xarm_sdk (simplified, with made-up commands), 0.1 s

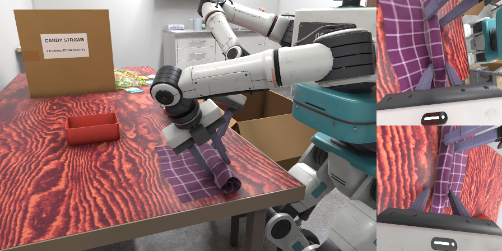R 447 -78 35, 47 18 -86, 88 -5 47, 61. L 473 71 35, -50 -19 -84, -86 5 50, 40. Camera 747 670 385, -30 -89 -35, -95 32 -1
right.set_servo_cartesian([447.2, -77.6, 34.8, 151.2, -10.5, 92.8])
right.set_gripper_position(406)
left.set_servo_cartesian([473.2, 71.4, 35.3, 149.2, -11.0, -86.6])
left.set_gripper_position(262)

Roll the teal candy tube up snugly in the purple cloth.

right.set_servo_cartesian([448.6, -75.7, 34.0, 148.7, -10.2, 93.2])
right.set_gripper_position(246)
left.set_servo_cartesian([472.7, 71.7, 34.4, 148.4, -10.4, -86.9])
left.set_gripper_position(408)
